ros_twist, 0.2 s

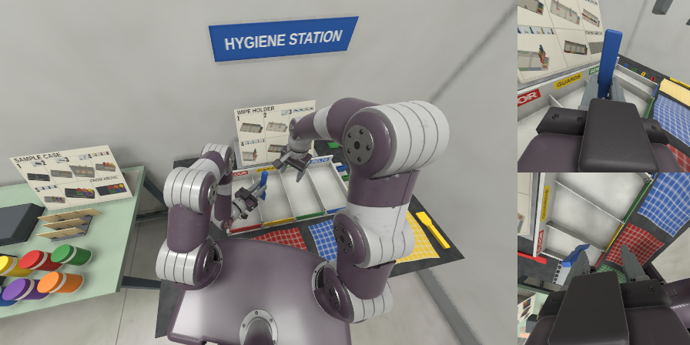R 413 -53 319, 1 -1 -100, -51 -86 0, 61. L 414 62 195, 82 -56 -5, -56 -83 5, 23. Base. Camera 14 12 867, 57 9 -82, 16 -99 0

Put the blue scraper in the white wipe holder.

right_twist: {linear: {x: 0.021, y: 0.033, z: 0.019}, angular: {x: 0.02, y: 0.04, z: -0.24}}
right_gripper: {position: 0.061}
left_twist: {linear: {x: -0.005, y: -0.099, z: 0.001}, angular: {x: -0.02, y: -0.16, z: -0.33}}
left_gripper: {position: 0.013}
cmd_vel: {linear: {x: 0.000, y: 0.000}, angular: {z: 0.00}}
